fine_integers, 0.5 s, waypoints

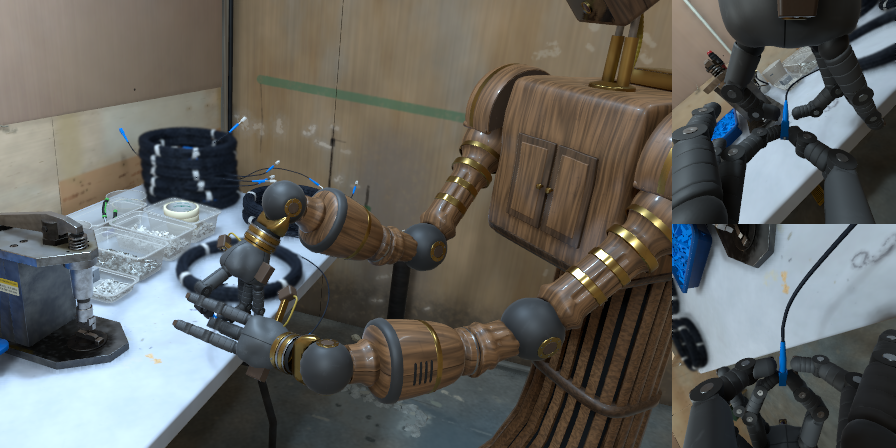R 751 -106 853, 56 11 -82, -77 -30 -57, 14, tips 0 -17 129, 23 102 130, 0 14 130, -23 101 131. L 745 -75 854, 42 -89 -17, -74 -23 -63, 2, tips 0 12 144, 23 -77 145, 0 -8 146, -23 -77 145. Camera 964 752 1381, -42 -83 -36, -90 42 7
75143,-10561,85322,-21560,15294,-5744,1352,0,-1686,12927,2303,10164,13012,0,1437,13050,-2303,10073,13089,74503,-7464,85377,13414,-17503,18221,195,0,1152,14373,2303,-7729,14550,0,-813,14573,-2303,-7729,14550

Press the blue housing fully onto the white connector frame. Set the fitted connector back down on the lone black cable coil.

75180,-10488,85306,-21547,15326,-5750,0,0,-1193,12936,2303,10269,12914,0,566,13062,-2303,10280,12888,74527,-7413,85366,13411,-17550,18213,0,0,-1174,13056,2303,-7811,14502,0,2968,11788,-2303,-7811,14502
